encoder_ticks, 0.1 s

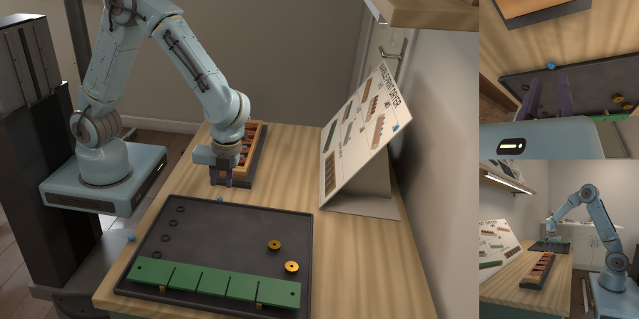R joints 15 24 -8 108 -10 57 48, 492 -167 63, 0 1 -100, 100 1 0, 27. Torso joints 354. Base. Camera 655 -872 575, -16 84 -53, 98 20 2
2218,2317,1954,3280,1933,2694,2596,27,354,0,0,2048

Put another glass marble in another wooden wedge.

2218,2328,1954,3290,1943,2668,2604,27,354,0,0,2048
